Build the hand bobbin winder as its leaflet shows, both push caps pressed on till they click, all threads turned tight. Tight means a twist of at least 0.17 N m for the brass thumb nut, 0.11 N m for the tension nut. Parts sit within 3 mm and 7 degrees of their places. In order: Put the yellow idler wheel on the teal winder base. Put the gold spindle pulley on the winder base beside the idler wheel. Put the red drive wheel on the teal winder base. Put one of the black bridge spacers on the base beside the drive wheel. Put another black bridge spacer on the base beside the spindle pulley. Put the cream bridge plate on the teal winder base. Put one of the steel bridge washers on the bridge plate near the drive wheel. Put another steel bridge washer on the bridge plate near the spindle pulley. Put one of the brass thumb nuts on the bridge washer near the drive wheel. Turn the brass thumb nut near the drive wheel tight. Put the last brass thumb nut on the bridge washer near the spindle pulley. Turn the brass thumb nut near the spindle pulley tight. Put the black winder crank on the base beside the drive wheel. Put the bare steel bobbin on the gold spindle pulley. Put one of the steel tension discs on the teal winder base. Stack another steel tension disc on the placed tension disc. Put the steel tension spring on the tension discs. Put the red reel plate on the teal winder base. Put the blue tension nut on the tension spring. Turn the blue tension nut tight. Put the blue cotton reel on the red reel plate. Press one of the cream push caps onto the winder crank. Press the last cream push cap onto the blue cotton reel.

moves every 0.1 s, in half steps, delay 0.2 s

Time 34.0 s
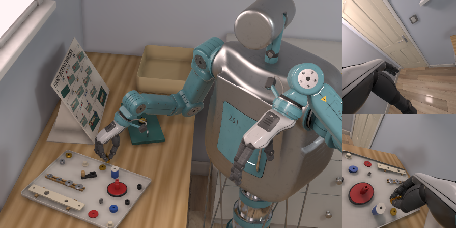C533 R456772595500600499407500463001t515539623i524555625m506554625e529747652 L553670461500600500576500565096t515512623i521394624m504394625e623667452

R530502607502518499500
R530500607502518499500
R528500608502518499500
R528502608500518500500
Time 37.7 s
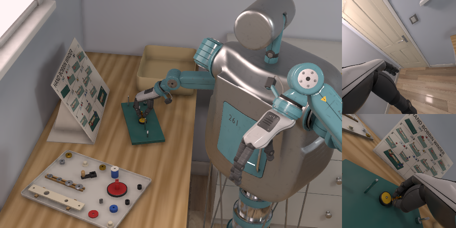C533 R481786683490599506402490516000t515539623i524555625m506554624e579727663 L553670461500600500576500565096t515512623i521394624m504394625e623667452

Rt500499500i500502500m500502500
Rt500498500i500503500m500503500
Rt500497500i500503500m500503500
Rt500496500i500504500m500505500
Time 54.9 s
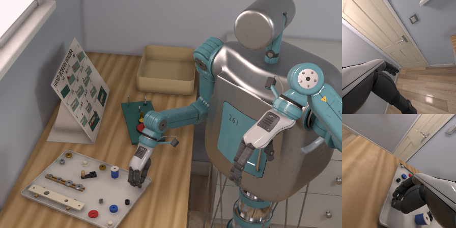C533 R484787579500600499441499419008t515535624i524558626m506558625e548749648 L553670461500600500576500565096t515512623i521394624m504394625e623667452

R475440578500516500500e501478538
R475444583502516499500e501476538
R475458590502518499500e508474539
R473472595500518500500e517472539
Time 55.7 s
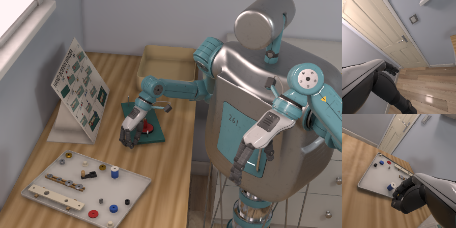C533 R475769612500600499425499434008t515535624i524558626m506558625e552739664 L553670461500600500576500565096t515512623i521394624m504394625e623667452

R535512600501520502500
R536518597502520499500
R534520593502520499500e561470491
R530522586502518499500e550476488
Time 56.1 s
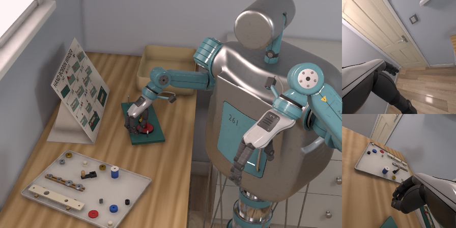C533 R480770633500600499416499446008t516535624i524558626m506558625e567730667 L553670461500600500576500565096t515512623i521394624m504394625e623667452

R523524565500514500500
R515524542500508500500
R506516519
R503506505
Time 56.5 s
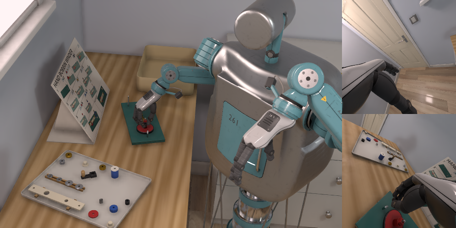C533 R486775652500600499410500457008t516535624i524558626m506558625e578725665 L553670461500600500576500565096t515512623i521394624m504394625e623667452

hold
hold
hold
R508508489497500499500
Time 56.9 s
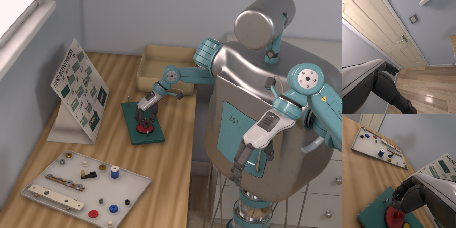C533 R487776653500600500409500458008t516535624i524558626m506558625e579724665 L553670461500600500576500565096t515512623i521394624m504394625e623667452

R515514482493500499500
R511516487
R502514495497500499500
R497516499
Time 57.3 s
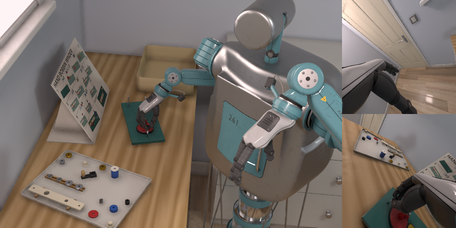C533 R489779651500600497409499458008t516535624i524558626m506558625e581725663 L553670461500600500576500565096t515512623i521394624m504394625e623667452

R498518501
R500522500
R500526500
R500526500
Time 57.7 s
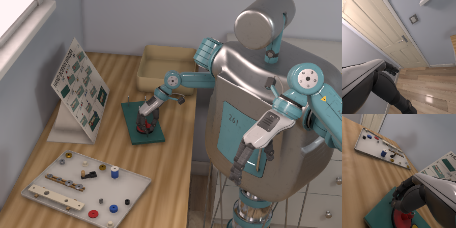C533 R489782651501600496409499458008t516535624i524558626m506558625e580726663 L553670461500600500576500565096t515512623i521394624m504394625e623667452

R502526499
R502516499
hold
hold
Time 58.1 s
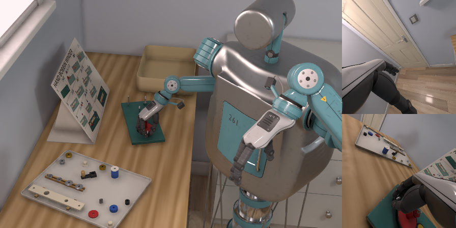C533 R489787651501600496409499458008t515535624i524558626m506558625e579727662 L553670461500600500576500565096t515512623i521394624m504394625e623667452

hold
Rt500504499i499497499m500498499
Rt501500500i500499500m500499500
Rt500499500i500501500m500501500
Rt500498500i500502500m500502500
Rt500498500i500503500m500502500
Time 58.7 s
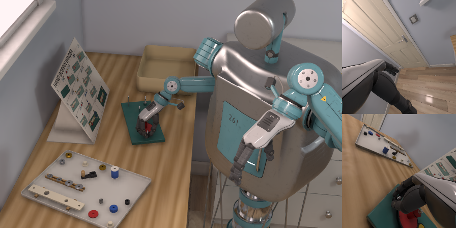C533 R489787651501600496409499458010t515534624i524559626m507559625e579728661 L553670461500600500576500565096t515512623i521394624m504394625e623667452

Rt500497500i500503500m500503500
R500500500t500496500i500505500m500505500
hold
Rm500502500
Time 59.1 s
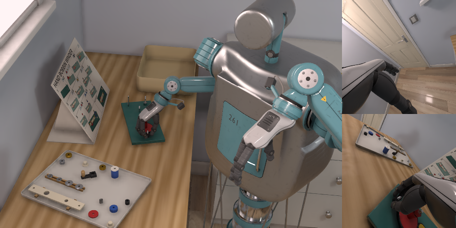C533 R489787651501600496409499458015t515532624i525562626m507562626e579728661 L553670461500600500576500565096t515512623i521394624m504394625e623667452

hold
R499488498i499500500
R498464497
R496452477500496500500
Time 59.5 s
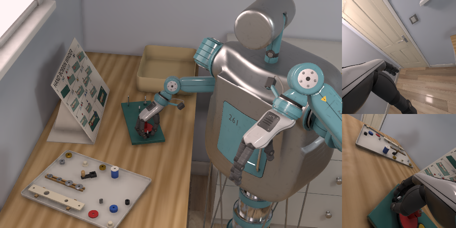C533 R489787651501600496409499458021t515529624i524565626m507565626e579728661 L553670461500600500576500565096t515512623i521394624m504394625e623667452

R491460443500488500500
R486470414502480499500e474524499
R482476398502478499500e461532499
R480480394500478500500e445518521
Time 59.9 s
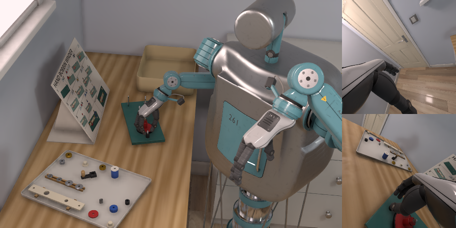C533 R488779643501600497412499453021t515529624i523565626m507565625e577728663 L553670461500600500576500565096t515512623i521394624m504394625e623667452

R482484393500476500500e430506539
R483490392500476500500e421518523
R482496391500476500500e421538494
R481498389501476502500e419550474
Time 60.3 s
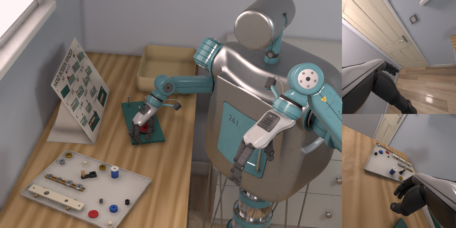C533 R484775620502600498421500439021t515529624i523565626m507565625e563732667 L553669461500600500576500565096t515512623i521394624m504394625e623667452

R481498392501476502500e416550465
R482500393500476500500t500499500e416546456
R481504392498476501500
R482512391498476501500
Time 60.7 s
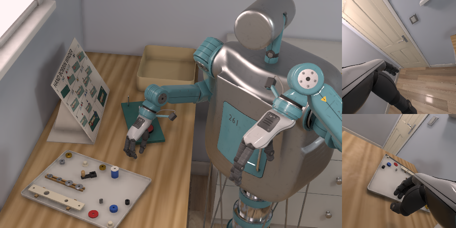C533 R480774600501600499431500427021t515529624i523565626m507565625e550740663 L553670461500600500576500565096t515512623i521394624m504394625e623667452

R483520392500476500500
R484524397500478500500
R484526401498478501500
R485526417499482503500
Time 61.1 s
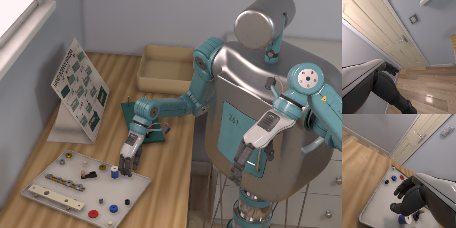C533 R476778575501600500447501415022t515528624i523565626m507565625e530749647 L553670461500600500576500565096t515512623i521394624m504394625e623667452

R490526441498488501500
R495522466498492501500
R499512487
R501502497500500500500
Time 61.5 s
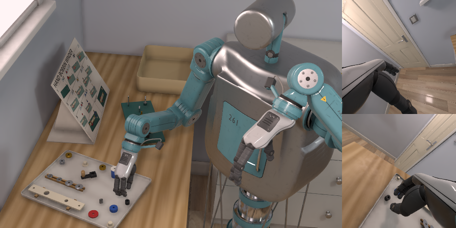C533 R473783559500600500457500410022t515528624i523565626m507565625e523751637 L553670461500600500576500565096t515512623i521394624m504394625e623667452

hold
hold
R508512498
R515526494498500501500
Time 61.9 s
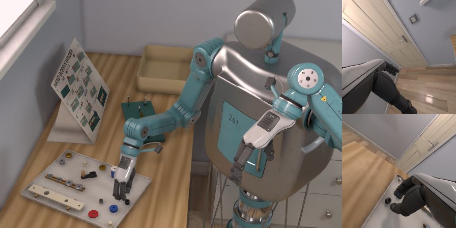C533 R473784558500600500457500410022t515528624i523565626m507565625e523751637 L553670461500600500576500565096t515512623i521394624m504394625e623667452

R513532495
R506530499e516506496
R501518502
hold
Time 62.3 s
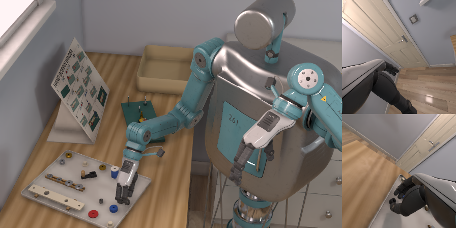C533 R475788558500600500457500410022t515528624i523565626m507565625e526752637 L553670461500600500576500565096t515512623i521394624m504394625e623667452

R500500500
Rt500503500i500496500m500497500
Rt500505500i500494500m500495500
Ri500494500m500494500
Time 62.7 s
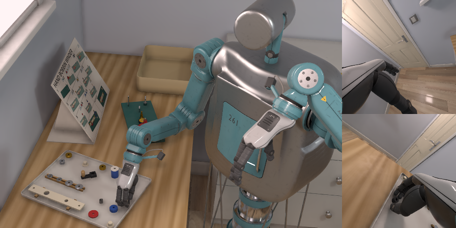C533 R475790558500600500457499410021t515529624i523564626m507565626e527752637 L553670461500600500576500565096t515512623i521394624m504394625e623667452

Rt500504500i500493499m500494499
Rt500504500i500493499m500494499
Rt500499500m500499500
Rt500504499i500499500m500499500
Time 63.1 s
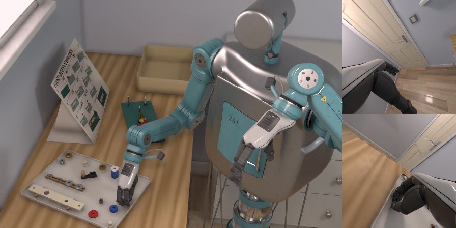C533 R476791558500600500457499410011t515532624i524557626m507559625e527752637 L553670461500600500576500565096t515512623i521394624m504394625e623667452

Rt501508498i499499499m500498499
Rt501511497i499498499m500497498
Rt501508498
Rt501508498i499495499m499495498
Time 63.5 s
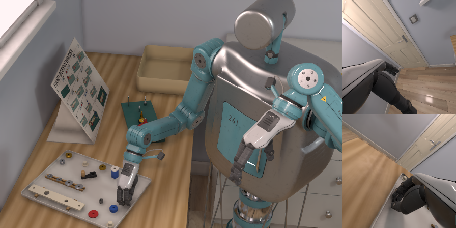C533 R475790558500600500457499410009t515534624i524557626m507558625e527752637 L553670461500600500576500565096t515512623i521394624m504394625e623667452

hold
hold
R500490500i499495498
R499478503t501509497
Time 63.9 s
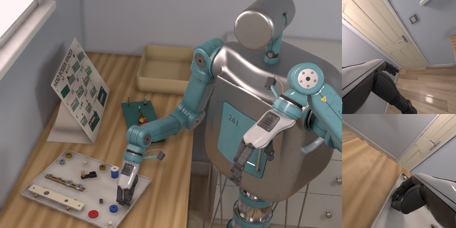C533 R476790558500600500457499410009t515534624i524556626m506558625e527752637 L553670461500600500576500565096t515512623i521394624m504394625e623667452

R498470522
R499468547t501510497
R501464575
R500460594i499495498
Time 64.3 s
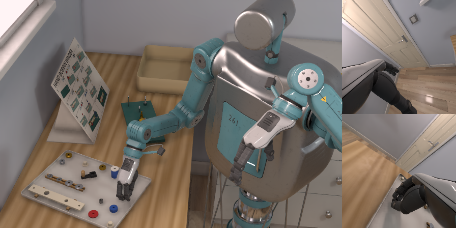C533 R475786561500600500457499410008t515534624i524556626m506557625e527752638 L553670461500600500576500565096t515512623i521394624m504394625e623667452

R500456603t501511497m500495498
R499456604e520458581
R500458606e528454574
R499462608e535450570
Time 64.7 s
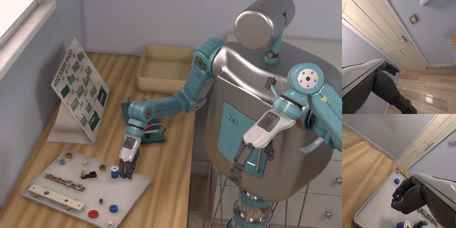C533 R475777580499600499457499410008t515534624i524556625m506558625e529746654 L553670461500600500576500565096t515512623i521394624m504394625e623667452

R500470610502500499500e541448564
R499480613e546452554
R499490613
R497496614
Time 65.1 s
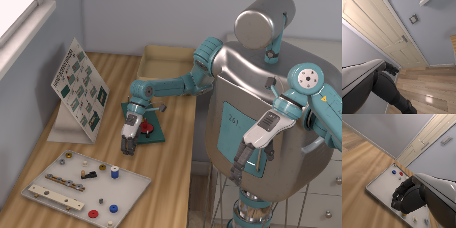C533 R475769606500600499457499410008t515534624i524556625m506558625e539733672 L553670461500600500576500565096t515512623i521394624m504394625e623667452

R498500616
R498502616
R500502615
R500502615
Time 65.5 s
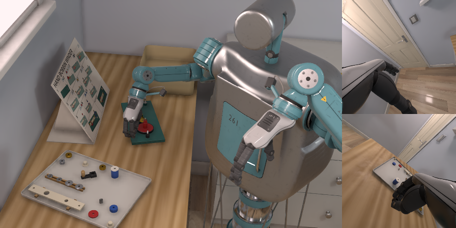C533 R475769627500600499457499410008t515534624i524556625m506558625e547726677 L553670461500600500576500565096t515512623i521394624m504394625e623667452

R500504615
R500506615
R499508613
R499510613
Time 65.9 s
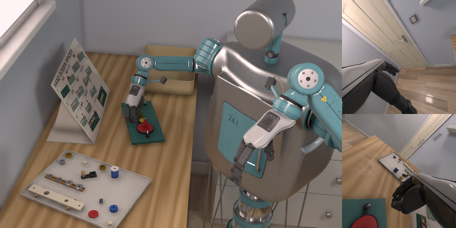C533 R475769652500600499457499410008t515534624i524556625m506558625e552721680 L553670461500600500576500565096t515512623i521394624m504394625e623667452

R499514613
R499516613
R498516611
R499514604
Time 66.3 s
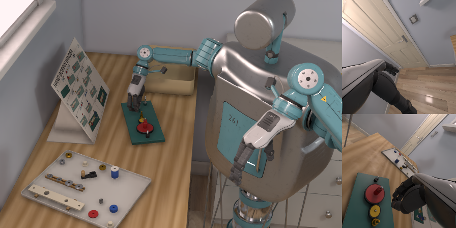C533 R475771676500600499457499410008t515534624i524556625m506558625e551718682 L553670461500600500576500565096t515512623i521394624m504394625e623667452

R499518581
R500522553
R499516526
hold
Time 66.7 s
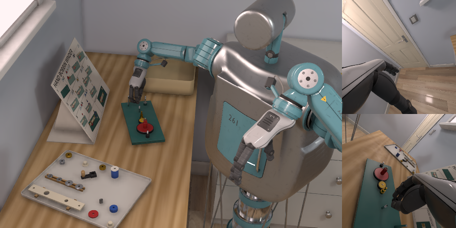C533 R475775696500600499457499410008t515534624i524556625m506558625e541715685 L553670461500600500576500565096t515512623i521394624m504394625e623667452

hold
hold
R500500500502500499500
R506504499
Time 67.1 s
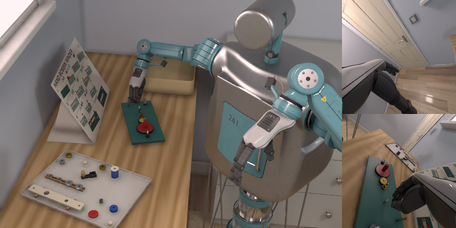C533 R475776697500600500457500410008t515534624i524556625m506558625e540715685 L553670461500600500576500565096t515512623i521394624m504394625e623667452

R519512494501500502500
R521516493499500503500
R510514494
R498514497
